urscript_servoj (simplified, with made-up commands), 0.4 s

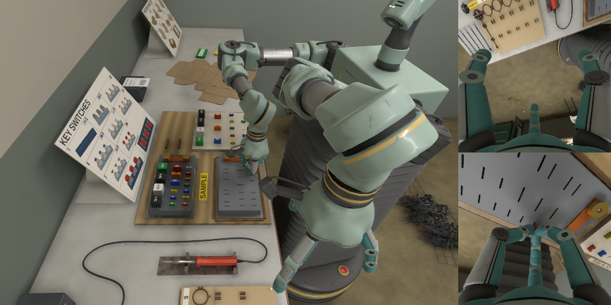R joints 93 11 -97 112 -121 100 -9, 389 18 71, 0 0 -100, -19 -98 0, 0, tips 0 -9 144, 5 5 144, -4 5 144. L joints 114 -10 75 86 -59 -141 61, 430 439 353, 0 0 -100, 0 -100 0, 142, tips 0 82 147, 71 -41 147, -71 -41 147. Torso joints 307. Base. Camera 617 605 754, -17 -69 -70, -98 21 4
right: servoj([1.6146, 0.1968, -1.6925, 1.9522, -2.1176, 1.7476, -0.1630])
right: rq_move(255)
right: set_thumb([0.000, -0.009, 0.144])
right: set_index([0.005, 0.005, 0.144])
right: set_middle([-0.004, 0.005, 0.144])
left: servoj([1.9941, -0.1667, 1.3057, 1.5019, -1.0338, -2.4586, 1.0593])
left: rq_move(0)
left: set_thumb([0.000, 0.082, 0.147])
left: set_index([0.071, -0.041, 0.147])
left: set_middle([-0.071, -0.041, 0.147])
set_torso([0.307])
set_base([0.000, 0.000, 0.0000])

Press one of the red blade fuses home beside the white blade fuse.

right: servoj([1.5987, 0.1943, -1.7029, 1.9584, -2.1341, 1.7386, -0.1484])
right: rq_move(165)
right: set_thumb([0.000, 0.024, 0.117])
right: set_index([-0.031, -0.018, 0.099])
right: set_middle([0.033, -0.019, 0.098])
set_base([0.000, 0.000, 0.0003])
